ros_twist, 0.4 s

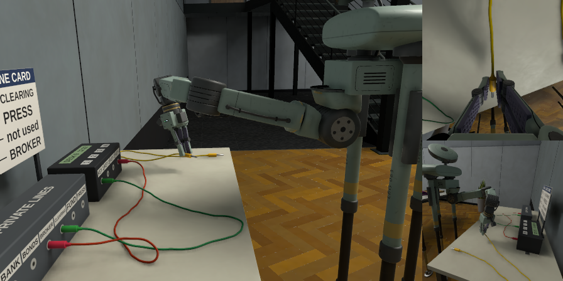R 666 -270 76, -25 18 -95, -60 -80 0, 14. Base. Camera 567 922 417, 0 -97 -25, -100 1 -2

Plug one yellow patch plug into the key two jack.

twist: {linear: {x: 0.048, y: 0.051, z: 0.001}, angular: {x: 0.00, y: 0.00, z: -0.72}}
gripper: {position: 0.000}
cmd_vel: {linear: {x: 0.000, y: 0.000}, angular: {z: 0.000}}
